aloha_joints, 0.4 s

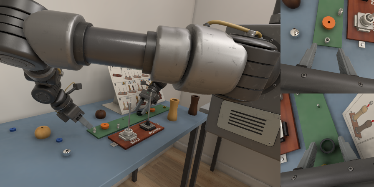R joints 93 25 -122 89 -21 16 -104, 580 -57 31, 5 64 -76, 100 -9 0, 50. L joints 98 48 -123 86 -36 39 -133, 562 282 62, -3 -64 -77, -100 5 0, 47. Torso joints 728. Camera -19 605 392, 65 -71 -28, -72 -69 9
[1.717, 0.837, -2.145, 1.493, -0.625, 0.674, -2.327, 0.43, 1.625, 0.438, -2.125, 1.560, -0.364, 0.275, -1.815, 0.46, 0.728]

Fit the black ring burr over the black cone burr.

[1.717, 0.837, -2.145, 1.493, -0.625, 0.674, -2.327, 0.43, 1.624, 0.438, -2.125, 1.559, -0.364, 0.275, -1.816, 0.24, 0.728]
